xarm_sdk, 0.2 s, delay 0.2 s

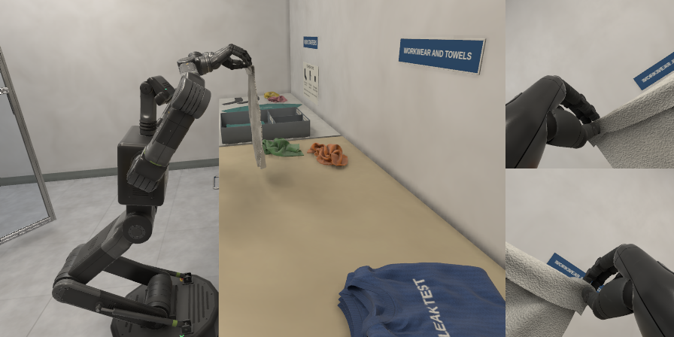R 471 5 1342, 87 0 -50, 50 0 87, 0, tips 15 46 121, 20 62 126, 4 59 126, -13 53 122, -27 54 110. L 495 255 1342, 85 -16 -50, -49 9 -87, 0, tips 15 -39 125, 21 -54 126, 5 -54 126, -12 -47 121, -28 -49 109. Base. Camera 284 -1327 1458, 13 92 -37, 98 -16 -6
right.set_servo_cartesian([470.8, 4.9, 1341.9, 119.9, 0.0, 89.7])
right.set_gripper_position(0)
right.move_thumb(14.7, 45.6, 120.5)
right.move_index(20.4, 62.1, 125.7)
right.move_middle(4.4, 59.1, 126.4)
right.move_ring(-12.8, 52.7, 121.6)
right.move_little(-27.3, 54.2, 109.5)
left.set_servo_cartesian([494.5, 254.6, 1341.9, -119.7, 0.0, -100.4])
left.set_gripper_position(0)
left.move_thumb(14.6, -39.3, 124.6)
left.move_index(20.6, -54.2, 126.2)
left.move_middle(5.0, -53.8, 125.8)
left.move_ring(-12.1, -47.2, 121.5)
left.move_little(-28.0, -48.6, 109.2)
base.move(0.0, 0.0, 0.0)

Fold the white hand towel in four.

right.set_servo_cartesian([470.8, 3.5, 1341.6, 119.9, 0.0, 89.8])
right.move_thumb(19.4, 68.4, 108.3)
right.move_index(19.9, 42.2, 117.8)
right.move_middle(4.8, 46.2, 120.4)
right.move_ring(-12.8, 52.6, 121.6)
right.move_little(-27.3, 54.1, 109.5)
left.set_servo_cartesian([494.7, 253.6, 1341.9, -119.8, -0.1, -100.3])
left.move_thumb(20.0, -75.6, 105.1)
left.move_index(19.4, -32.5, 116.0)
left.move_middle(5.1, -42.6, 120.8)
left.move_little(-27.9, -48.5, 109.2)
base.move(-32.5, -97.8, -2.0)
